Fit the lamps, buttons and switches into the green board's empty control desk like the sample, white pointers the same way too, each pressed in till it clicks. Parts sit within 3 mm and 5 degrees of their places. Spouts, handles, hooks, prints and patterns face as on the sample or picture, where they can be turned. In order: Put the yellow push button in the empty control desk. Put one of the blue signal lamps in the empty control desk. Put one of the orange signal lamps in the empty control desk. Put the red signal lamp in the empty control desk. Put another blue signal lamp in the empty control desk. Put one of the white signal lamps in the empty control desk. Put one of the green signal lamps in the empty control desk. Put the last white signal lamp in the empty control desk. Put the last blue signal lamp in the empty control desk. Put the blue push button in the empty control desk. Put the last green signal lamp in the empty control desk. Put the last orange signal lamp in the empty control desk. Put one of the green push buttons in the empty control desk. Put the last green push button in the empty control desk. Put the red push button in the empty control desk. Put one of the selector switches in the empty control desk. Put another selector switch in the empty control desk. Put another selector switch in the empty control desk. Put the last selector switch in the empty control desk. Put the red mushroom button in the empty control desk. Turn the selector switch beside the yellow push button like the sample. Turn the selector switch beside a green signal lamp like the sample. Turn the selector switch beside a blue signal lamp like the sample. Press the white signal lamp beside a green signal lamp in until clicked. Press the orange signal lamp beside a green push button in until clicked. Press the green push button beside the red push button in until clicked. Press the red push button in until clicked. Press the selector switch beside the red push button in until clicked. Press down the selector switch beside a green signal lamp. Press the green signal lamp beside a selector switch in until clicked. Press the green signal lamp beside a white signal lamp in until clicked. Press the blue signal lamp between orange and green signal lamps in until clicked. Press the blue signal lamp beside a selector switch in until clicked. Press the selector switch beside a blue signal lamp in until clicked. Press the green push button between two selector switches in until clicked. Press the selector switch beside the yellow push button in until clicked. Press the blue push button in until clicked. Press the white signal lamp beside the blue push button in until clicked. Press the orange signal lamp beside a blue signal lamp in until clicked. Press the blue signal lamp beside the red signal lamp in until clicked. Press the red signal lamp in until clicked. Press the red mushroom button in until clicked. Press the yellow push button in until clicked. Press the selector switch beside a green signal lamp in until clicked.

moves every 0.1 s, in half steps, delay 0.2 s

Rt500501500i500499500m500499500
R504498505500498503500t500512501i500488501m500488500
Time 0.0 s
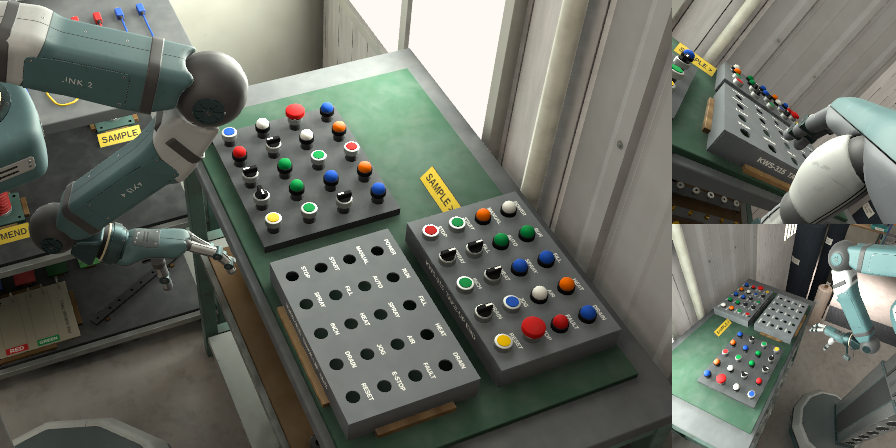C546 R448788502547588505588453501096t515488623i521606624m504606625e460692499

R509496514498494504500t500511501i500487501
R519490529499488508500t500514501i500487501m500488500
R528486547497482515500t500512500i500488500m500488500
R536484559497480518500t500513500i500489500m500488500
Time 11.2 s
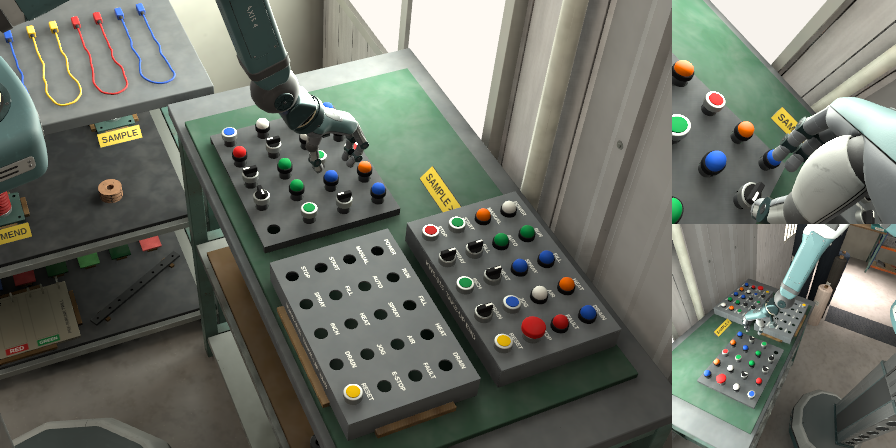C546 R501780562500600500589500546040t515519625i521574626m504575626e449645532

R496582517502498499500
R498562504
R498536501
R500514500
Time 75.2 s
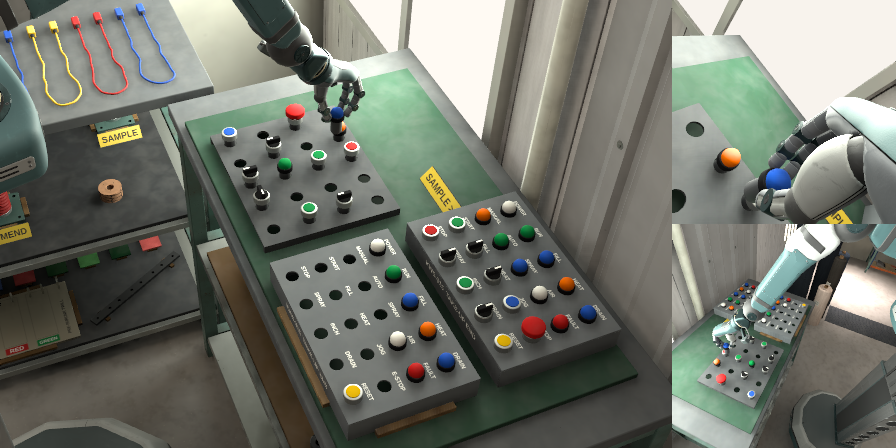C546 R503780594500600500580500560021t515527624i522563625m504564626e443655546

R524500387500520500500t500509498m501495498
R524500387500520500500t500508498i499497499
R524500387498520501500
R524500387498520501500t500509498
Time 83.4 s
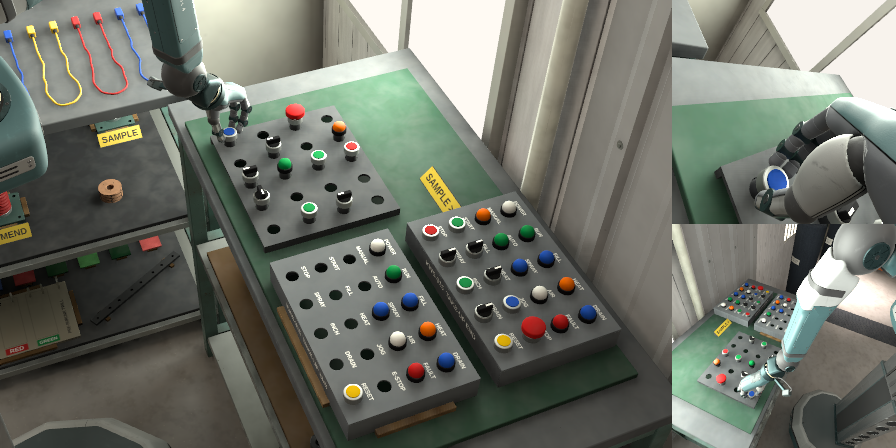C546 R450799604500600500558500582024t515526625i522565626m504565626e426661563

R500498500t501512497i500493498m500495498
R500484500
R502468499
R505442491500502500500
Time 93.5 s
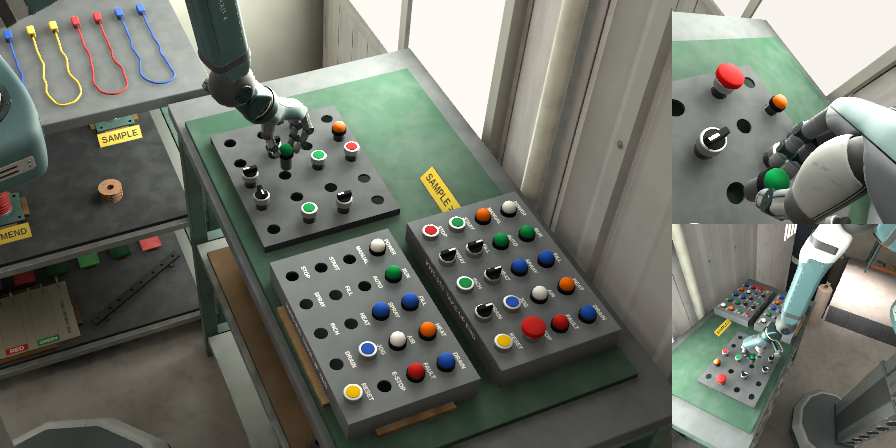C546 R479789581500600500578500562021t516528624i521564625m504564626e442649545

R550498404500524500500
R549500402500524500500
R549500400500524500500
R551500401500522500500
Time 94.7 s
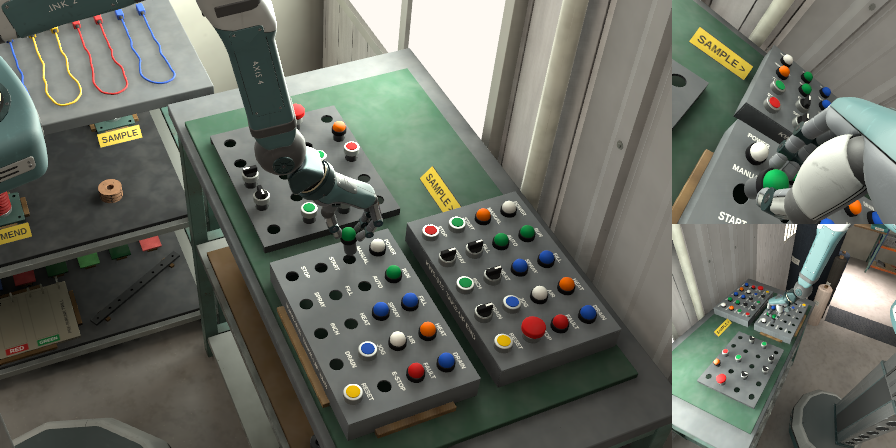C546 R510783521500600500599500516019t515529624i521563625m504563625e457646508

R511520475
hold
hold
hold
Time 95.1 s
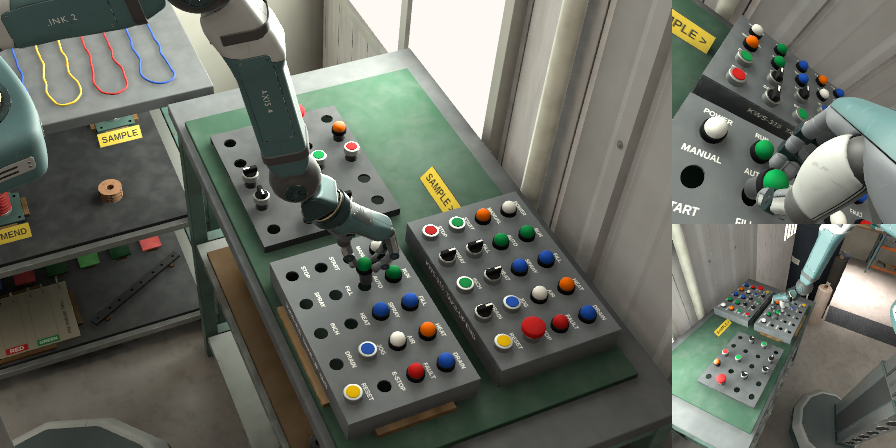C546 R515786510500600500600500508019t515529624i521563625m504563625e459650501

hold
R497500497
R493502495500502500500
hold
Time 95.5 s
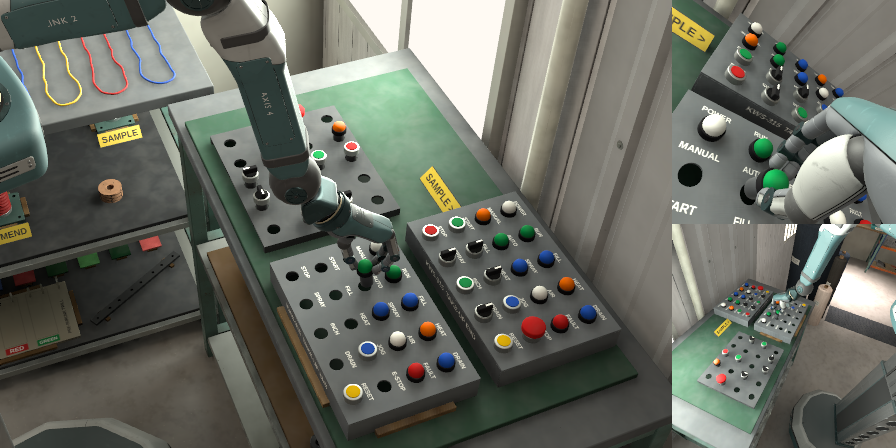C546 R515787509500600500600500508019t515529624i521563625m504563625e459650501

R499504498
R500510500
R500518500
R503528500
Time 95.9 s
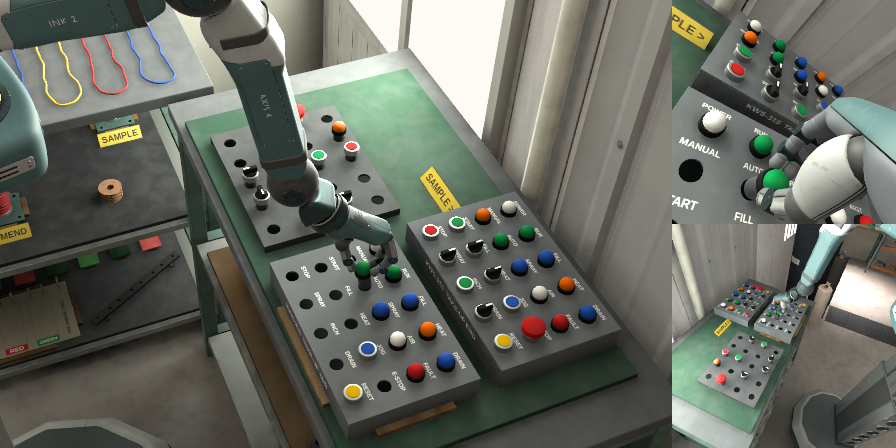C546 R515787508500600500600500507019t515529624i521563625m504563625e459651501

R504534502
R504532502
R504524502
R503514500
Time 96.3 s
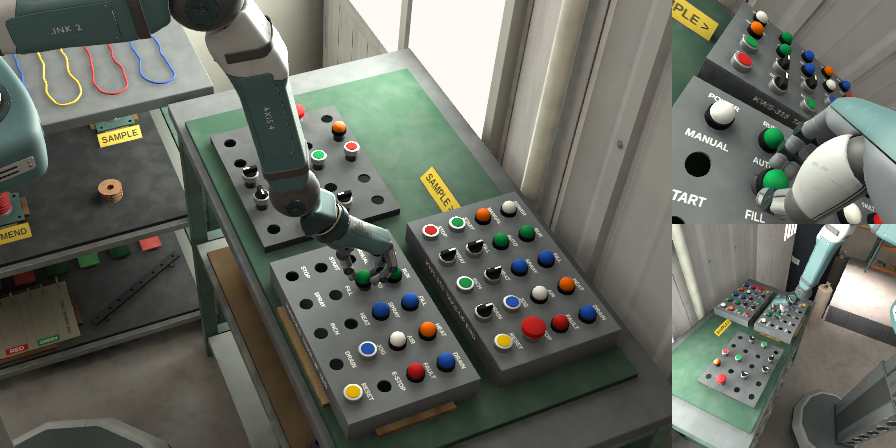C546 R515793509500600500600500507019t515529624i521563625m504563625e461656501

Rt499509498i500496499m500494497
R500502500500500500500
hold
Rt499507498i500497499m500496498
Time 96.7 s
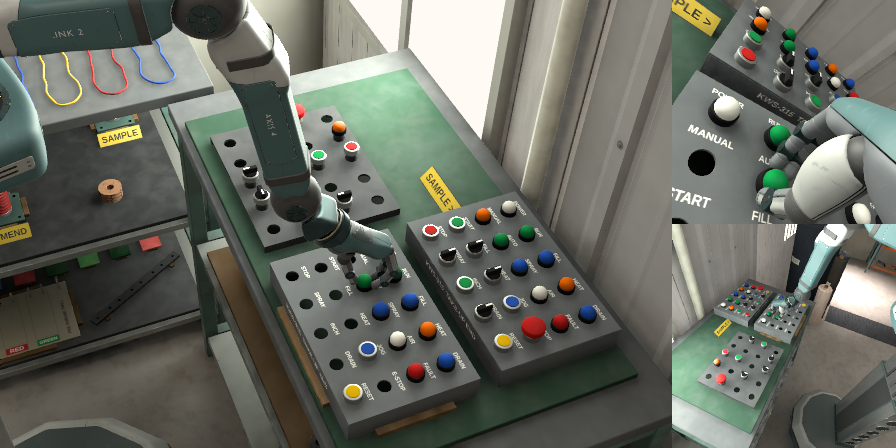C546 R516796509500600500600500507019t516529624i521563625m504562625e461659501

Rt500503500i500499500m500499500
R500500500t500499500i500501500m500501500
R500498500t500497500i500504500m500503500
R500492500t500495500i500506500m500505500
R500472500t500490500i500510500m500511500
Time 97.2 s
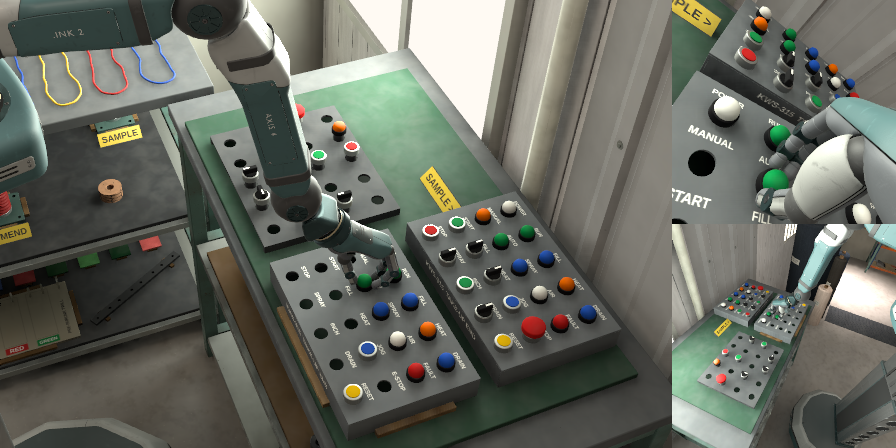C546 R516795509500600500600500507021t516528624i521563625m504563625e461659501

R500448503t500493500
R497422513500496500500t500496500m500506500
R497412528500494500500
R493434560500488500500
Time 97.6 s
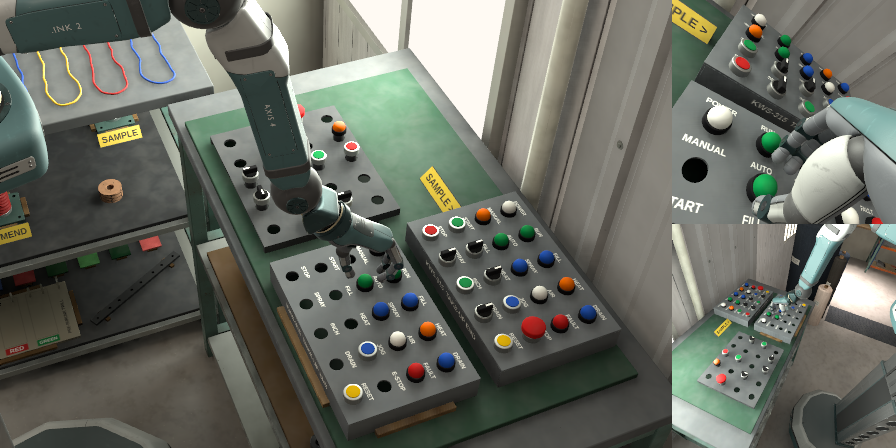C546 R516790509500600500600500508038t516520624i521572625m504572625e460653501

R488470593498480501500
R487492610498478501500
R488500614500478500500
R485502614500478500500
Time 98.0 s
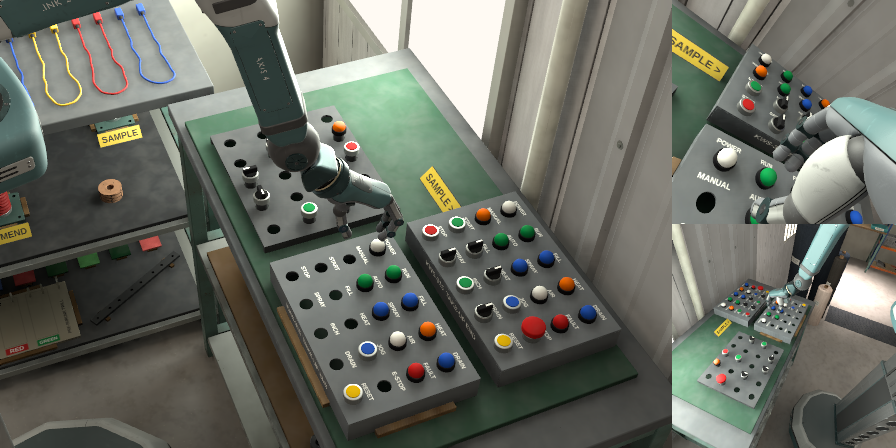C546 R514776521500600500599500517040t515519624i521574625m504574625e456642507

R485500614500478500500
R485498614500478500500
R486500615500480500500
R485500614502480499500
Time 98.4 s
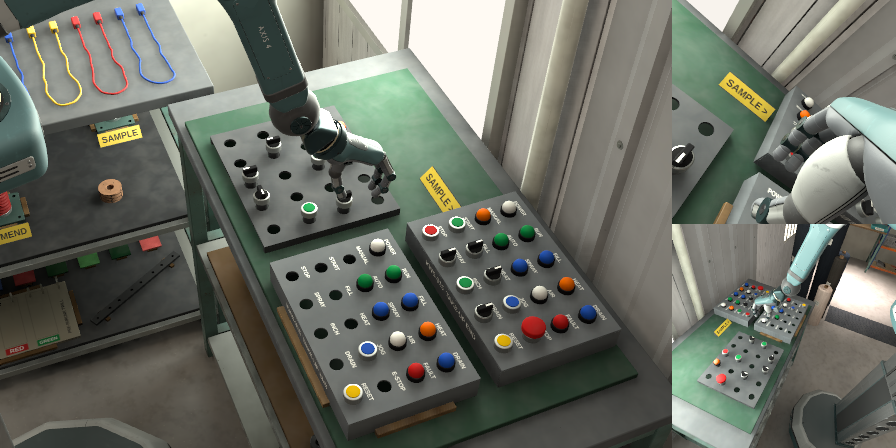C546 R512776544500600500594500533040t515519624i521574625m504574625e453643520

R483500615500480500500
R483500615500480500500
R485500614500482500500
R484500612502482499500
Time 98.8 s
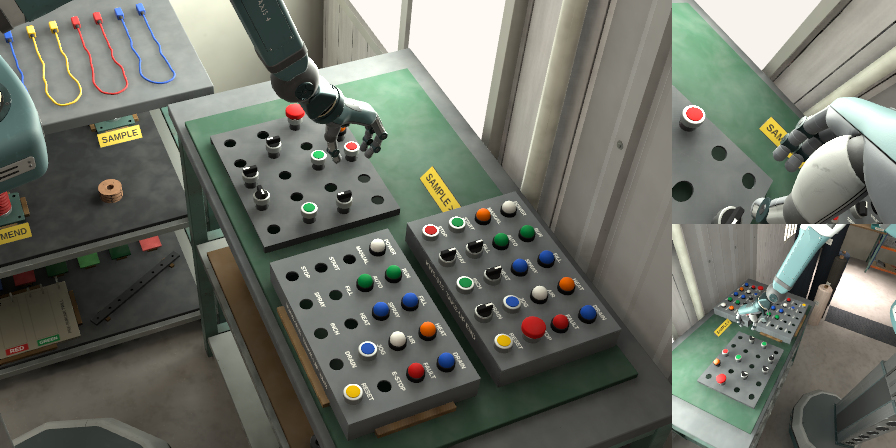C546 R509776568500600500588500547040t515519624i521574625m504574625e449646532

R484500612502482499500
R484502612500484500500
R485510608501486502500
R489544581502490499500
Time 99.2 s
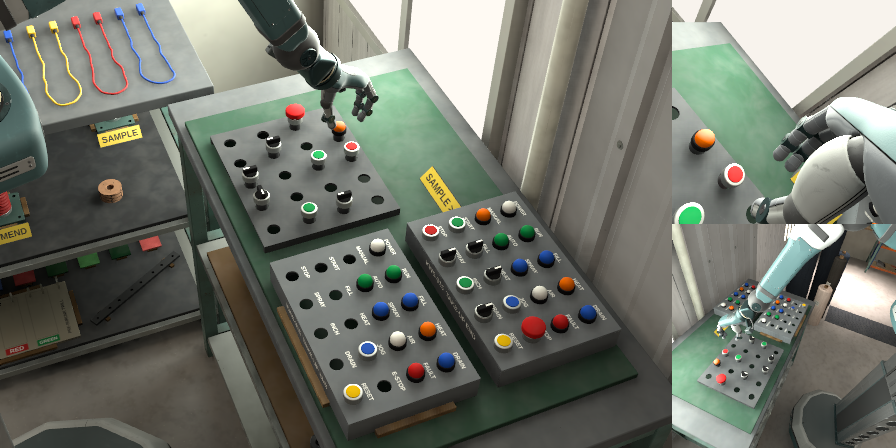C546 R506777591500600500581500559040t515519624i521574625m504574625e444651543

R492580550502492499500
R496592524
R498586510
R498562501
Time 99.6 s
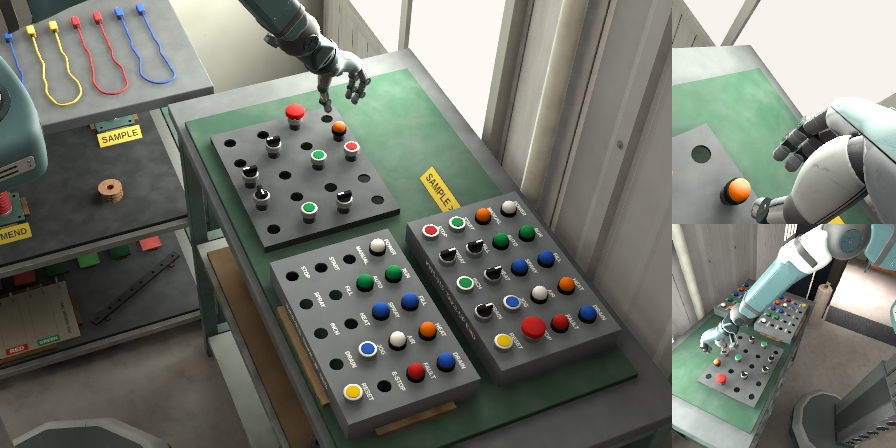C546 R504785609500600500576501565040t515519624i521574625m504574625e442665550

R499538498
hold
R500504500
hold
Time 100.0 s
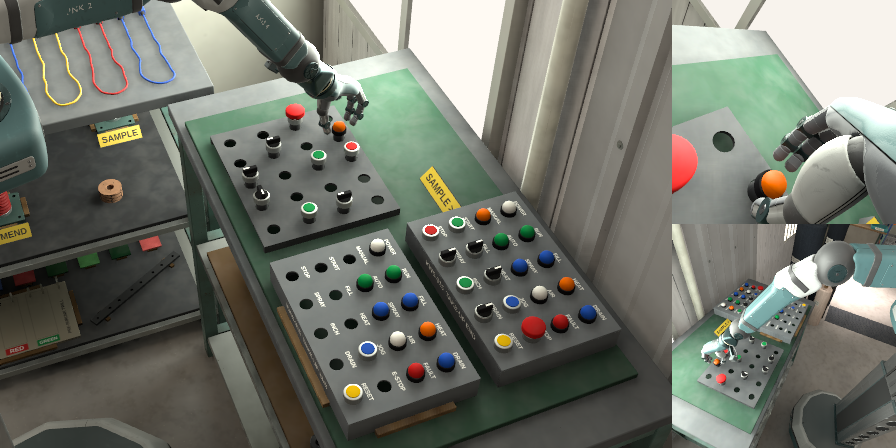C546 R503799610500600500575500566040t515519624i521574625m504574625e441680550

hold
Rt500505500i500496500m500495500
hold
Rm500495500
Rt500504500i500497500m500495500
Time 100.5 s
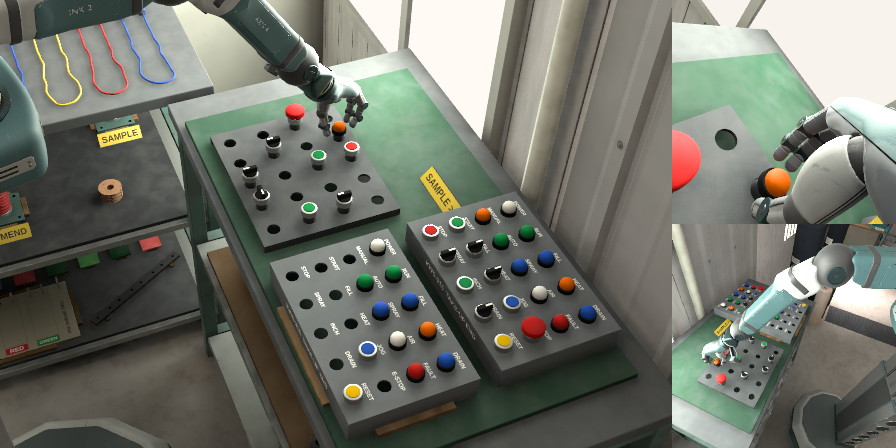C546 R503799610500600500575500566040t515519624i521574625m504574625e441680550

Rt500504500i500497500m500495500
Ri500497500m500495500
Rt499504500i500497500m500495500
Rt499499500i500497500m501500500
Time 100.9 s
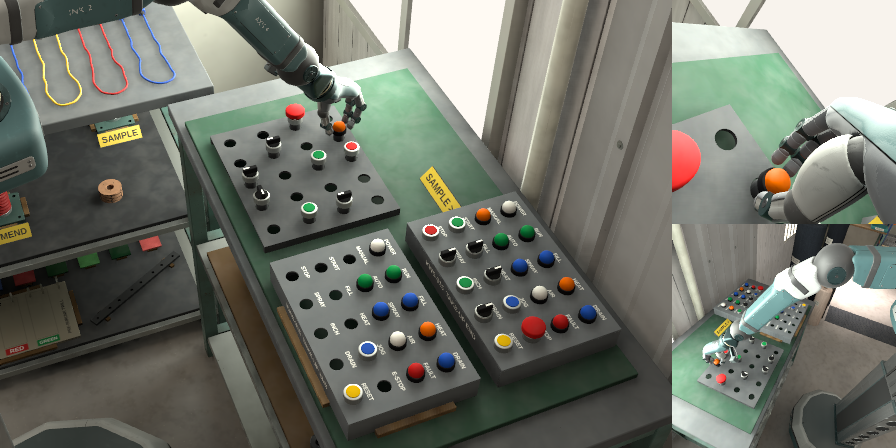C546 R503799610500600500575500566027t516525624i521569625m504567625e441680550

Ri500497501
Ri500497501
Ri500496500
Ri500494500
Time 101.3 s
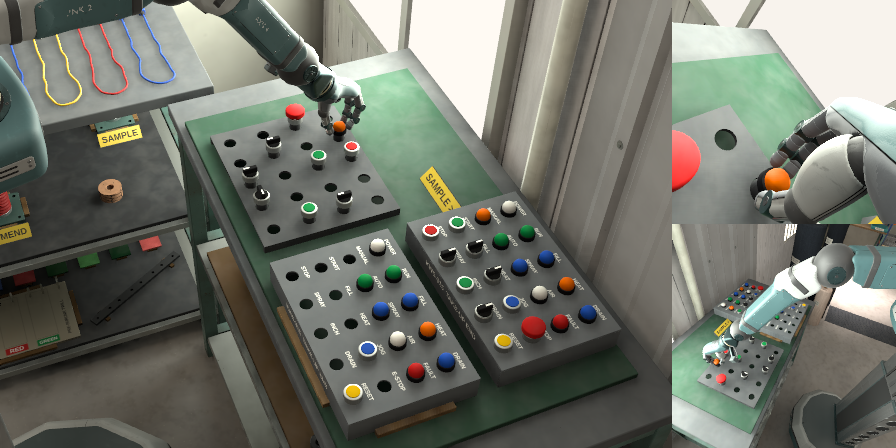C546 R504799610500600500575500566025t515525624i521565625m504565626e441680550

Rt500503500i500497500m500499500
Rt501507499i500496499m500498499
R502498499i500498499
R502486499t501507498i500496498m500497499
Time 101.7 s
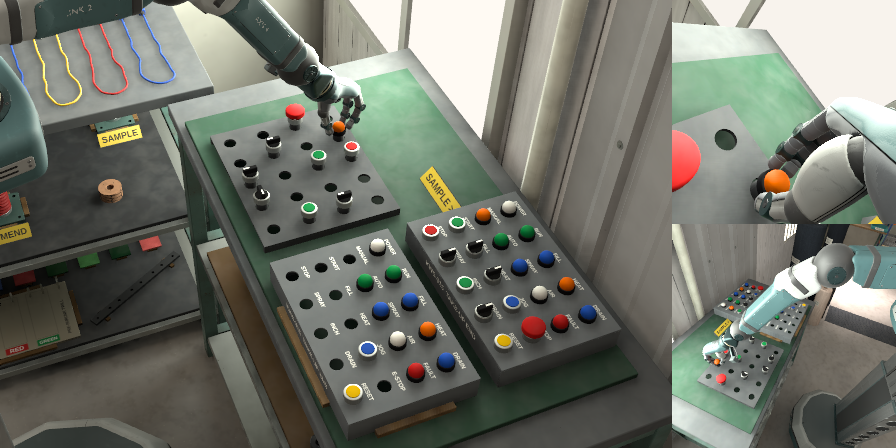C546 R504799610500600500575500566025t515524624i521562626m505565625e441680550

R500468497t501507499i499495499
R501440489t501508498i499494498
R501422473500504500500
R504432442500508500500t501509498i500494498
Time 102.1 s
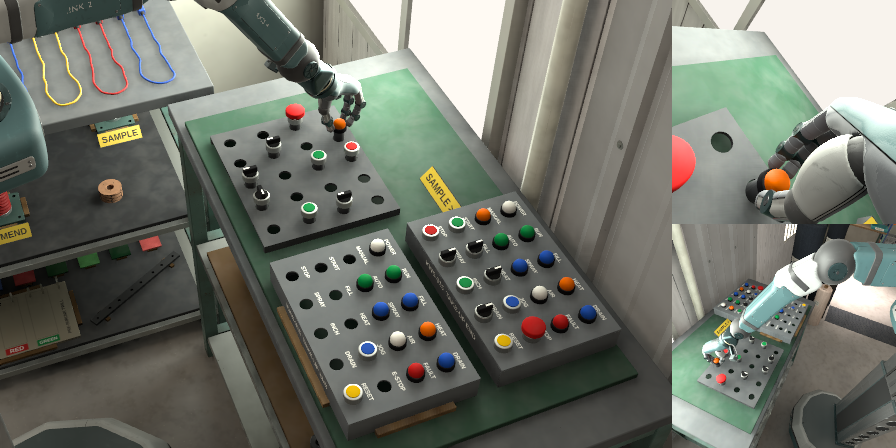C546 R504797610500600500575500566022t515526624i522563626m505564625e441677550

R505456412498512501500t501510498i500493498m500497499
R507478396498516501500t501511498
R509492389498518501500
R508500387498518501500i499492497
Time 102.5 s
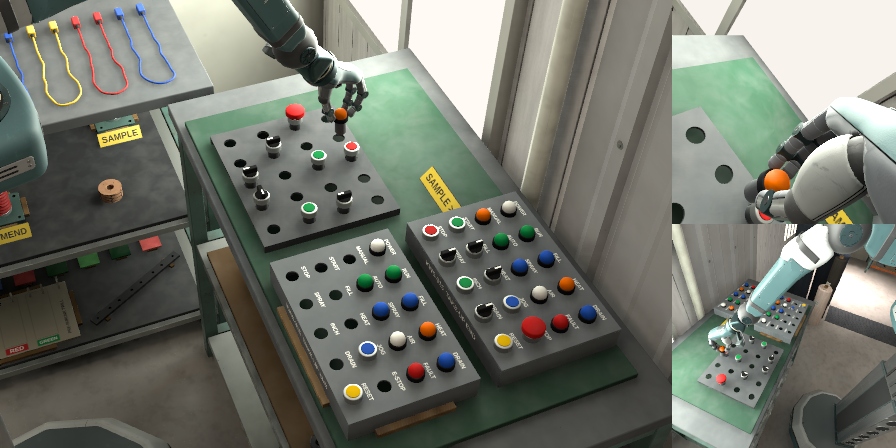C546 R504783599500600500579499562021t515527624i521562626m505564625e443659546

R508500387500518500500t500511497m500496499
R509500386500518500500i499492498
R509500386498520501500i500493499
R509500386498520501500t501509498i500494499m500497500
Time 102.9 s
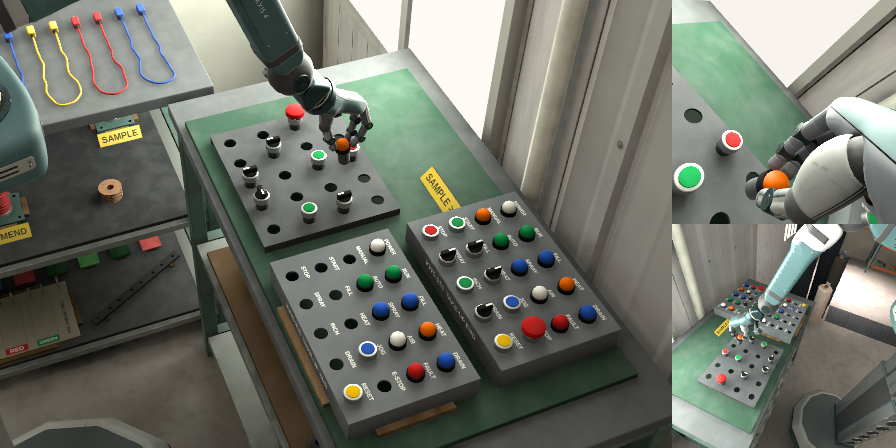C546 R505782576500600501586500551019t515528624i521561625m504563625e448651537

R509500386500520500500t501508498
R509502386500520500500
R509502386500522500500
R509504389500522500500
